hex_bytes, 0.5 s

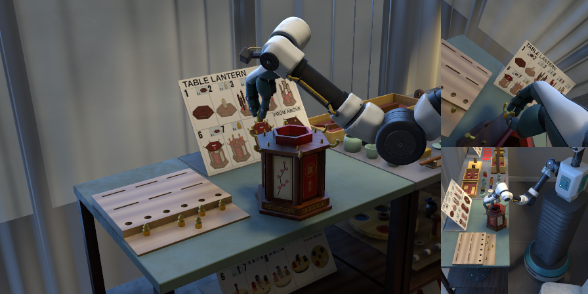R 78 366 1187, 0 100 4, -47 -4 88, 6, tips 15 36 124, 23 57 125, 6 56 125, -10 42 57, -22 41 52. Base. Camera 611, -2 36 93, 100 5 0

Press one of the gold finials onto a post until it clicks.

2C862487A7857DF760FFF800800800800800800800800800800800800800800800800800800
